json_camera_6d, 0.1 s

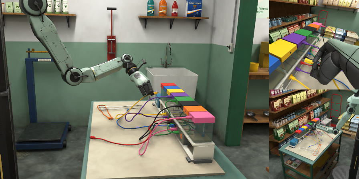R 99 35 1564, 46 85 27, 22 19 -96, 0, tips 21 48 128, 25 66 131, 8 53 79, -14 51 71. Base. Camera 595, 2 -97 -24
{"arm": {"position": [0.099, 0.035, 1.564], "rotation": [0.861, -0.500, 0.097, 0.217, 0.188, -0.958], "gripper": 0.000, "thumb": [0.021, 0.048, 0.128], "index": [0.025, 0.066, 0.131], "middle": [0.008, 0.053, 0.079], "ring": [-0.014, 0.051, 0.071]}, "base": [0.000, 0.000, 0.000]}

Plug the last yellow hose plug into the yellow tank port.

{"arm": {"position": [0.135, 0.031, 1.566], "rotation": [0.842, -0.522, 0.140, 0.263, 0.169, -0.950], "gripper": 0.000, "thumb": [0.026, 0.070, 0.115], "index": [0.029, 0.045, 0.116], "middle": [0.008, 0.053, 0.079], "ring": [-0.014, 0.051, 0.070]}, "base": [0.000, 0.000, 0.000]}
